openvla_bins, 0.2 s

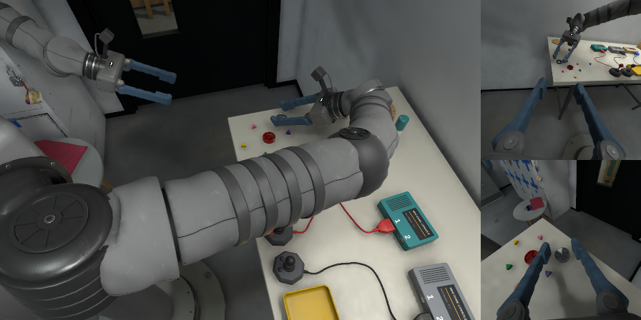R 116 -132 908, -70 1 71, 46 -76 46, 46. L -188 -186 829, 93 23 28, -4 84 -54, 60. Camera 727, -5 -54 -84

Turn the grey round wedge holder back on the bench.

128 131 133 128 128 128 95 128 128 128 128 128 128 123
